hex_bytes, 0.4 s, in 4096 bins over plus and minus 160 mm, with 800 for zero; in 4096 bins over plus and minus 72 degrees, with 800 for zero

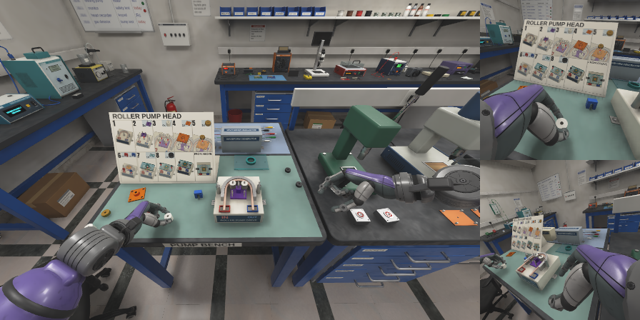R 238 361 252, -68 71 -19, -27 0 96, 26, tips 15 18 124, 15 75 125, 6 44 74, -10 40 66. L -244 495 276, 51 81 30, 51 0 -86, 8, tips 15 -31 124, 16 -63 125, 7 -44 71, -10 -40 63. Base. Head 0 41. Camera 546, 0 66 75, 100 0 0

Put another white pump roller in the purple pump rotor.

800800800800800800BAC800800800800800800800800800800800800C2D8E087F7F37FF816FFF8027F27FA8008008008017FF7DC8007FF7DB800800800800800
